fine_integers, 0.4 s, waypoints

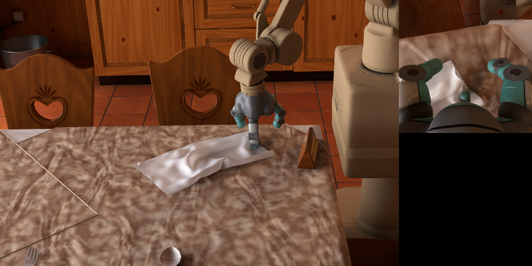R 416 329 800, -9 -17 -98, -79 61 -4, 87, tips 0 -54 120, 46 26 119, -48 28 119. Camera 424 1849 1603, 8 -88 -47, -100 -7 -5
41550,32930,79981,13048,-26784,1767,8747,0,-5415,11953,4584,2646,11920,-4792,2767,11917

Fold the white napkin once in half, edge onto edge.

41841,33598,79725,13327,-26294,2246,7220,0,-4639,11925,3928,2262,11971,-3947,2331,11961
